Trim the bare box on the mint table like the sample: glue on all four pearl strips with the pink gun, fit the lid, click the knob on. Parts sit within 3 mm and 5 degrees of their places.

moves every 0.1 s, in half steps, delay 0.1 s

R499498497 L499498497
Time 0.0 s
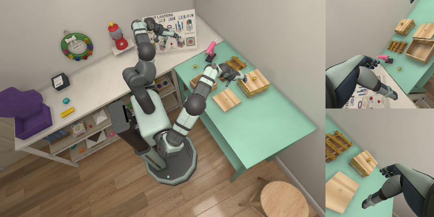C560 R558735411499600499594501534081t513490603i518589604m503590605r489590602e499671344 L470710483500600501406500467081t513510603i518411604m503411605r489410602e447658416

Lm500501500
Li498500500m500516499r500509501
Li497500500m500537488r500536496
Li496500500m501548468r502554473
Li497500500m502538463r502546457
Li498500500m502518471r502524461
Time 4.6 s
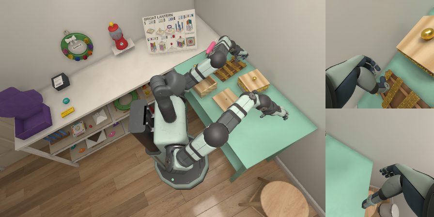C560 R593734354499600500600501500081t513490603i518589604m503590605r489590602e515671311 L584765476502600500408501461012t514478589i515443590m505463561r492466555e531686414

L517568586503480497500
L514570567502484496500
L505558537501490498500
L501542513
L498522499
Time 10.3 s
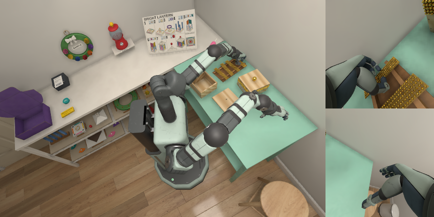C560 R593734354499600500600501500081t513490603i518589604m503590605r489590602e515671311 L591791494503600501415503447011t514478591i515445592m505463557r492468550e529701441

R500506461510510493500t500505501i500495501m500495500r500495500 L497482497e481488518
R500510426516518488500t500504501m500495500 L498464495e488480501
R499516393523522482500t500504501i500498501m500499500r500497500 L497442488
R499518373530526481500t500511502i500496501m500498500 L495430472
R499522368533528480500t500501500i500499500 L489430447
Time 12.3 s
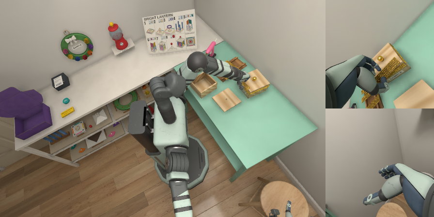C560 R600753248563535569574500433076t513495604i518583605m503584605r490584602e481725225 L577760425503600502415503447011t514478591i515445592m505463557r492468550e505664396

R497498501500500500500
R497498501
hold
L497498501
hold
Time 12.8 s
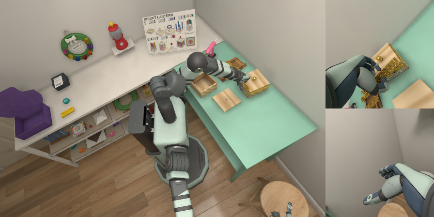C560 R600753247563534570574500433076t513495604i518583605m503584605r490584602e481725225 L577760424502600502415503447011t514478591i515445592m505463557r492468550e505664395

R496496505 L498500505
R493494506
hold
hold
hold
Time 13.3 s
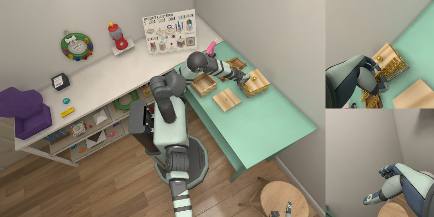C560 R600752248563534570574500433076t513495604i518583605m503584605r490584602e481726225 L577760425502600502415503447011t514478591i515445592m505463557r492468550e505664396

hold
B500500504
B500499509
L498500504 B499498516
B499498522
B499498529
B499497535
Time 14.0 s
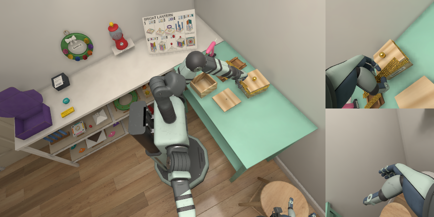C560 R604752254560534572577500436076t513495604i518583605m503584605r490584602e486726226 L573760429502600502418503443011t514478591i515445592m505463557r492468550e503664397

B498496541
B498496546
B498495552
B498495557
B498494562
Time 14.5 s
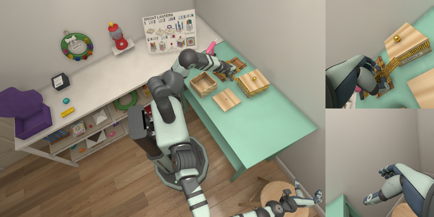C560 R616752276548534581586500449076t513495604i518583605m503584605r490584602e504726230 L559760445502600502427503431011t514478591i515445592m505463557r492468550e495664402

B498494567
B497494570
B497494574
B497493577
B497492581
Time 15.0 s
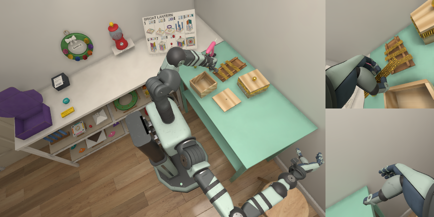C560 R629752315527534590596500471076t513495604i518583605m503584605r490584602e531726243 L532760465501600502446503416011t514478591i515445592m505463557r492468550e480664408

B497492583
B497493585
B497493587
B497492587
B497492588
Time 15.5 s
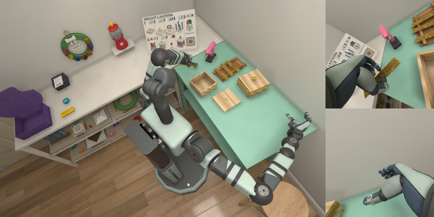C560 R631752366498534594600500502076t513495604i518583605m503584605r490584602e559726268 L493760479500600503474503403011t514478591i515445592m505463557r492468550e461664409

B497492588
B497492587
B497492586
B497492585
B497493583
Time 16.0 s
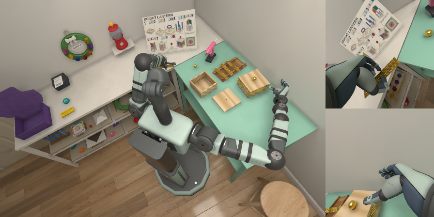C560 R616752417468534589594500533076t513495604i518583605m503584605r490584602e579726302 L449760481500600503507503400011t514478591i515445592m505463557r492468550e441664404

B497493580
B497493577
B497493575
B498494571
B498494567
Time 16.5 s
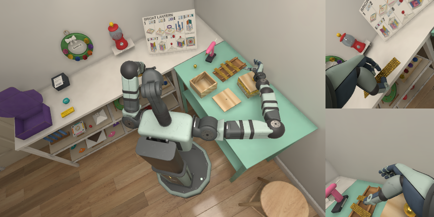C560 R589752457444534576581500559076t513495604i518583605m503584605r490584602e587726336 L411760470499600502535503406011t514478591i515445592m505463557r492468550e425664394

B498494563
B498495557
B498495553
B498496547
B498496542
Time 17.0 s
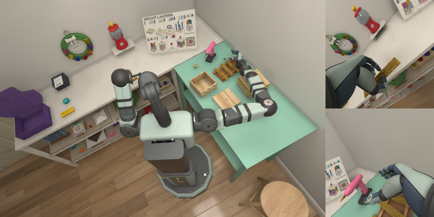C560 R561752482429534561565500576076t513495604i518583605m503584605r490584602e586726363 L384760455498600502555503417011t514478591i515445592m505463557r492468550e415664384

B498497535
B499497529
B499498523
B499499517
B500499510
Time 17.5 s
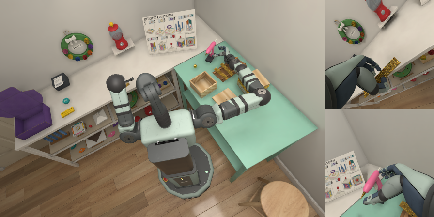C560 R543752493422534552555500583076t513495604i518583605m503584605r490584602e583726378 L372760443498600502565503424011t514478591i515445592m505463557r492468550e411664377

hold
hold
hold
hold
hold
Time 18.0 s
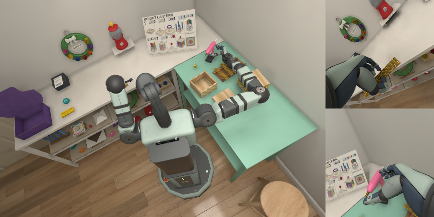C560 R541752494421534551554500584076t513495604i518583605m503584605r490584602e583726380 L370760442498600502566503425011t514478591i515445592m505463557r492468550e411664376

hold
hold
R519510506
R543526517500502500500
R566542529
R573550539500502500500
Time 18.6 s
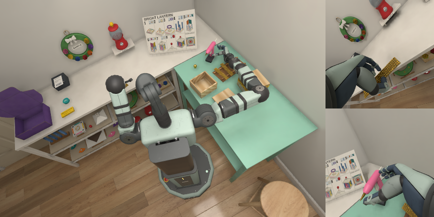C560 R545755496421534551554500584076t513495604i518583605m503584605r490584602e582724382 L370760442498600502566503425011t514478591i515445592m505463557r492468550e411664376

R549552548501502498500
R513550550
R483536538
R474520524
R483506508
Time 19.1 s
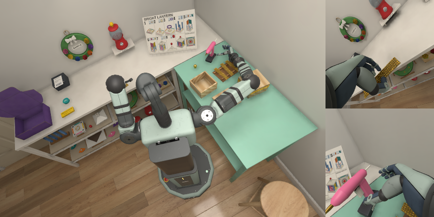C560 R554768508422535552555500584076t513495604i518583605m503584605r490584602e574722399 L370761442498600502566503425011t514478591i515445592m505463557r492468550e411664376

R494500499
hold
hold
hold
hold
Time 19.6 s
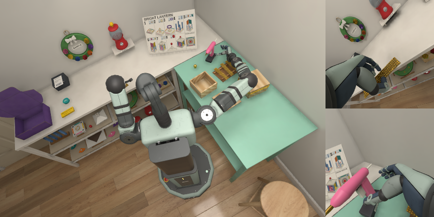C560 R552769510422534552555500583076t513495604i518583605m503584605r490584602e572722401 L370760442498600502566503425011t514478591i515445592m505463557r492468550e411664376

R490500502
R481506509499498502500
R469510515
R462514521499498502500
R460514522
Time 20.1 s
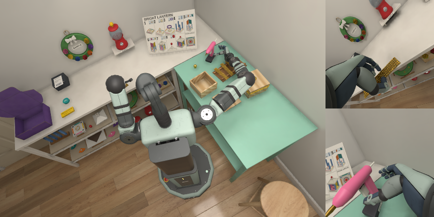C560 R547771512421534551554501584076t513495604i518583605m503584605r490584602e570723404 L370760442498600502566503425011t514478591i515445592m505463557r492468550e411664376

R461514520
R469508515
R479506508
R489500504
hold
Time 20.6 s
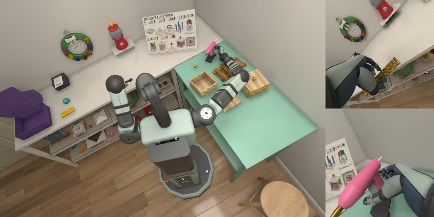C560 R540774517421534550554501584076t513495604i518583605m503584605r490584602e565725410 L370760442498600502566503425011t514478591i515445592m505463557r492468550e411664376

hold
R497498497
Rt500502500i500499500m500498500r500499500
Rt500505500i500495500m500495500r500495500
Rt500505500m500495500
Rt500505500i500496500m500495500r500495500
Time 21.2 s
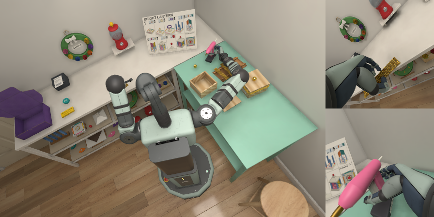C560 R539774517421534551554501584070t513498605i518580606m503581605r490582602e565725411 L370760442498600502566503425011t514478591i515445592m505463557r492468550e411664376

Rt500505500i500496500m500495500r500495500
Rt500505500i500496500m500495500r500495500
Rt500505500i500496500m500495500r500495500
Rt500505500i500496500m500495500r500495500
Rt500504500i500496500m500495500r500495500
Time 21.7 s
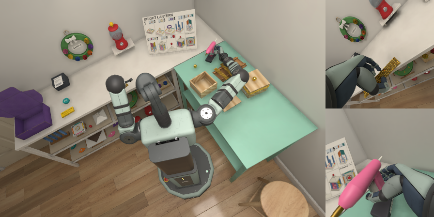C560 R539774517421534551554501584057t513505605i518574605m503574605r490574602e565725411 L370760442498600502566503425011t514478591i515445592m505463557r492468550e411664376

Rt500504500i500496500m500495500r500495500
Rt500504500i500496500m500495500r500495500
Rt500504500i500496500m500501500r500495500
Rt500499500i500495500m500501500r500495500
Ri500495500r500501500
Rt500504500i500499500m500498500r500499500
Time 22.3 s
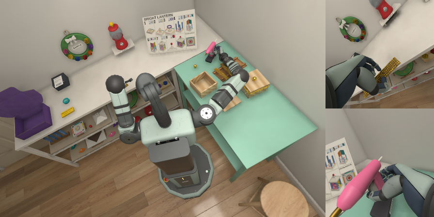C560 R539774517421534551554501584049t513508605i518568606m504570605r490568602e565725411 L370760442498600502566503425011t514478591i515445592m505463557r492468550e411664376

Rt500510500i500498500m500497500
hold
Rm500498499
Ri500497499m500498499
Rt500507499
Rm500498500
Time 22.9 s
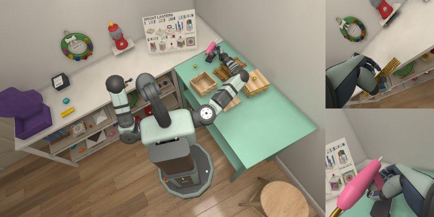C560 R539774517421534551554501584047t513509605i518568605m504569605r490568602e565725411 L370760442498600502566503425011t514478591i515445592m505463557r492468550e411664376

hold
hold
R501496498
hold
hold
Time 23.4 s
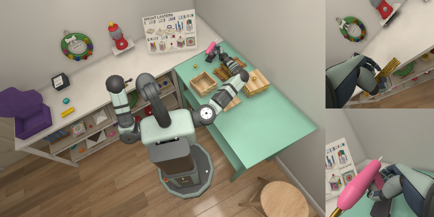C560 R540774517421534551554501584047t513509604i518568605m503569605r490568602e565725411 L370760442498600502566503425011t514478591i515445592m505463557r492468550e411664376

hold
R497478497 L512492503511496490500
R493458495 L526486510521490477500
R474438484 L537480514530484463500
R449432473501502498500 L547476518534480452500
